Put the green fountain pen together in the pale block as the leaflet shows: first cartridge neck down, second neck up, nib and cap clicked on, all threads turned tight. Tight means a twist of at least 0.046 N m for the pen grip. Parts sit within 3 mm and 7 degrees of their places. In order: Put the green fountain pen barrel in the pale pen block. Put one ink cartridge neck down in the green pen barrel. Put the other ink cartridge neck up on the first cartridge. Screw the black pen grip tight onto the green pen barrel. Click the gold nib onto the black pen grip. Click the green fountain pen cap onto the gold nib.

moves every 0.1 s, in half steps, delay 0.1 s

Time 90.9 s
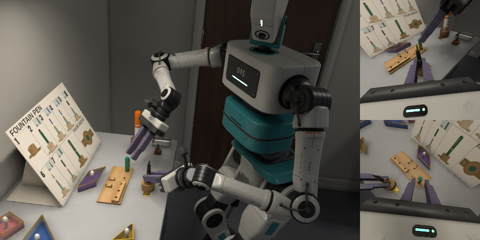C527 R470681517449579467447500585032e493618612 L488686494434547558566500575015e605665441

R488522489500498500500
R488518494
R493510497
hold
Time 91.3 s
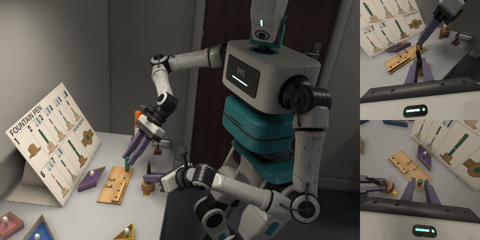C527 R467685515449579467446500584032e493620611 L488686494434547558566500575015e605665441

hold
R500500500500500500468
hold
hold
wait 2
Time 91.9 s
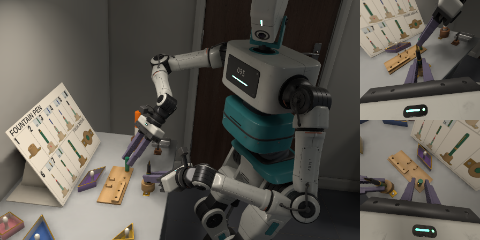C527 R467686515449579467446500584024e493620610 L488686494434547558566500575015e605665441

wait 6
R500502500
hold
hold
R500492500
R500480500
R499464498e493476500
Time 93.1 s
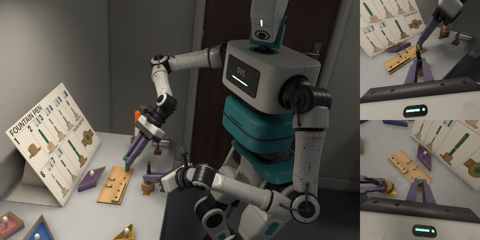C527 R467685515449579467446500584016e493620610 L488686494434547558566500575015e605665441

R502454496
R510444490
R519434482
R523424474501500502500
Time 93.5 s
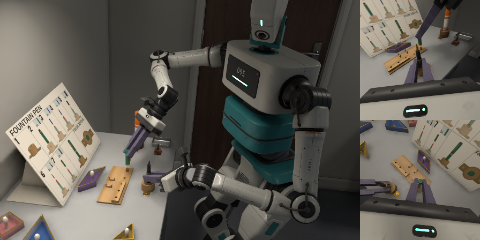C527 R468676514449579467446500584016e491615610 L488686494434547558566500575015e605665441

R529416468
R535422463e484458450
R542434459e488462438
R552454449
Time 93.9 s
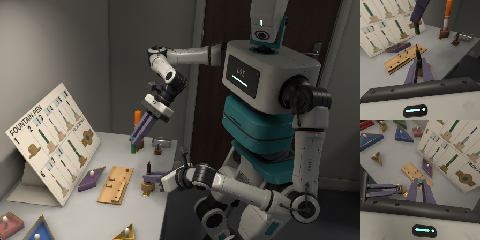C527 R474659507448579467446500584016e488608601 L488686494434547558566500575015e605665441

R558472443
R553490446
R542502456
R523514474
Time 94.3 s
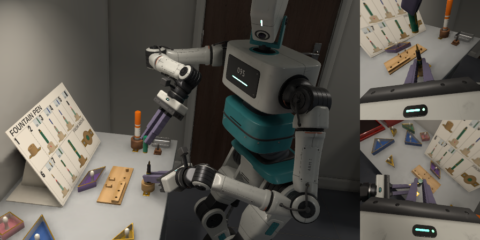C527 R486651496448579467446499584016e487605585 L488686494434547558566500575015e605665441

R509518491
R500514500
hold
hold
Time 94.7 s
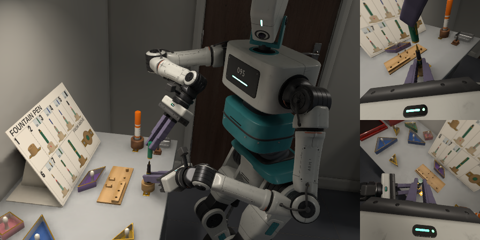C527 R489654492448579467446499584016e488606580 L488686494434547558566500575015e605665441

R500500500
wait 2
R500502500
R500506500501500502500
R498510501
R498510501
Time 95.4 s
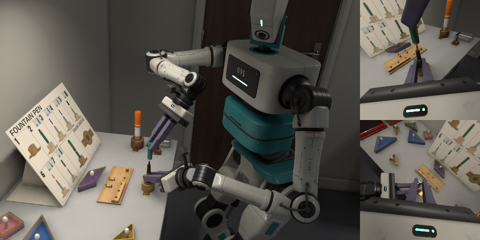C527 R489655492448579468446499584016e488607580 L488686494434547558566500575015e605665441

R500510500
R500510500
R499510498
R500510500
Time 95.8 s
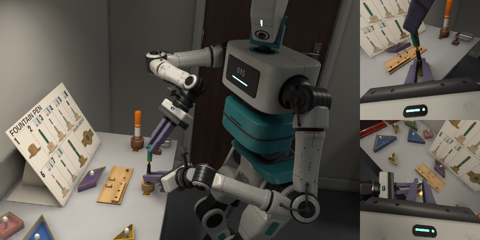C527 R489658493448579468446499584016e488608580 L488686494434547558566500575015e605665441

R500512500
R500512500
R500512500
R500510500
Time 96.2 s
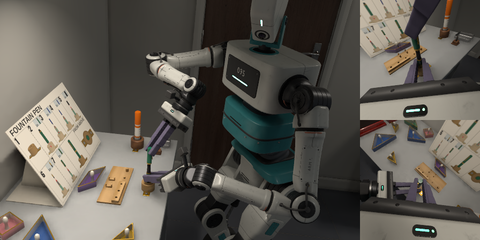C527 R489660492448579468446499584016e488609580 L488686494434547558566500575015e605665441

R500510500
R500510500
R498510501
R498510501
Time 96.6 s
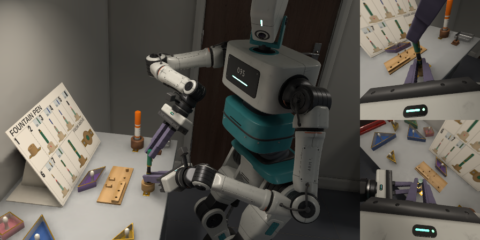C527 R489662492448579467446499584016e489611581 L488686494434547558566500575015e605665441

R500512500
R500512500
R500512500
R500510500
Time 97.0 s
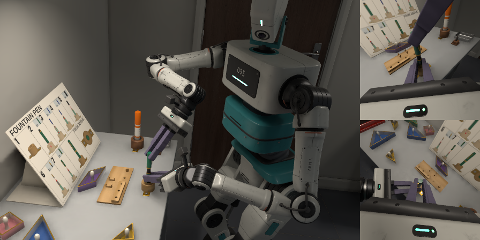C527 R489665493448579468446499584016e489612581 L488686494434547558566500575015e605665441

R500510500
R500510500
R500510500
R500510500
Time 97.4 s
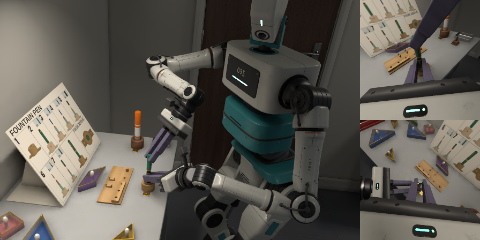C527 R489667493448579467446499584016e489613581 L488686494434547558566500575015e605665441

R500508500
hold
hold
hold
R500506500
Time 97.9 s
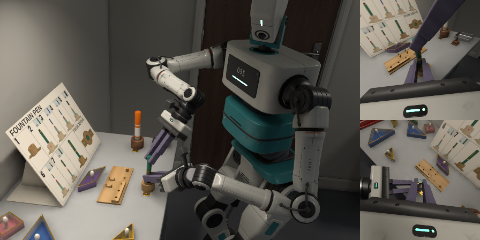C527 R489668493448579468446499584016e489614581 L488686494434547558566500575015e605665441

R500512500
R500514500
R500516500
R500518500
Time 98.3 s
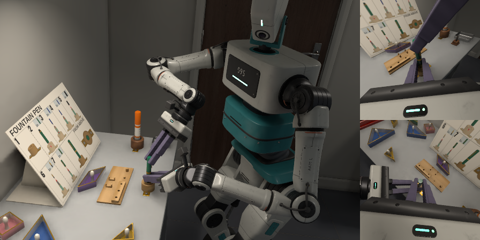C527 R489669493447578467446499584016e489615581 L488686494434547558566500575015e605665441

hold
R500512500
R500506500e499494498
R500502500
R500498500
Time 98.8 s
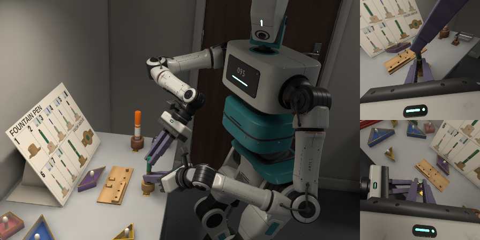C527 R489669493447578467446499584016e489614581 L488686494433547558566500575015e606665441

R500496500500500500500
hold
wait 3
R500498500500500500529
hold
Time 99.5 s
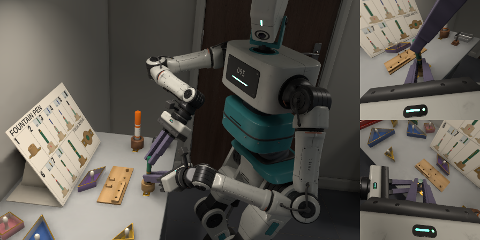C527 R489669493448579467446499584016e489614581 L488686494433547558566500575015e606665441

hold
hold
hold
hold
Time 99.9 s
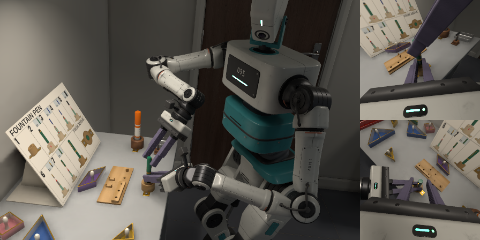C527 R489669493448579467446499584045e489613581 L488686494434547558566500575015e605665441

R500496500
R501488502
R504474502 L500502500500500500530
R502458503
R496454508 L503496498
